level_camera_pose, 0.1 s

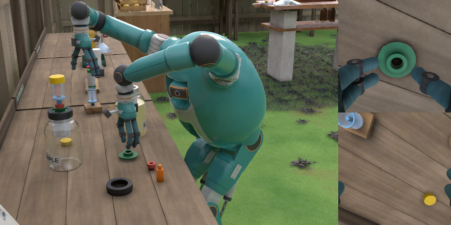R -352 426 1769, 0 100 -1, 72 0 -70, 126, tips 0 -75 145, 12 74 146, -12 74 146. L -153 596 1411, -1 100 0, -51 0 86, 41, tips 0 30 145, 12 -28 146, -12 -28 146. Base. Camera 657, -1 33 94, 100 2 0
R412607692500600499572500430126t500500500i500500500m500500500 L462649603499600500449500586041t500500500i500500500m500500500 B500500500

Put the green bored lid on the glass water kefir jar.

R411608693499600500572500430126t500499500 L462649603499600500449500586044t500501500i500498500m500498500
